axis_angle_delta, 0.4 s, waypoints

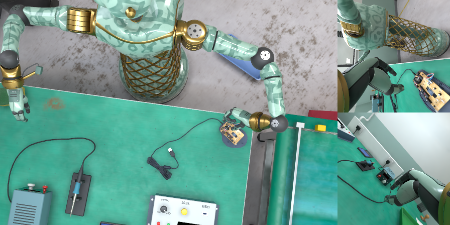R 398 -331 903, 40 5 -92, 91 11 40, 10, tips 12 23 105, 13 56 105, 5 37 62. L 326 354 832, 42 -33 -84, 61 79 0, 17, tips 13 -18 105, 13 -60 106, 6 -36 62. Camera 443 167 2066, -10 -2 -99, -14 99 -1

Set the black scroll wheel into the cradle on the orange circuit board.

right position: -0.1 0.0 0.0; rotation: 0.44 -0.90 0.02 0.1; gripper: 1.1; thumb: 0.0 -0.1 0.0; index: 0.0 0.0 0.0; middle: 0.0 0.0 0.1
left position: -2.0 -1.2 3.0; rotation: -0.94 0.26 -0.23 0.1; gripper: 2.9; thumb: 0.0 0.8 0.0; index: 0.0 -0.7 0.0; middle: 0.0 0.0 -0.1
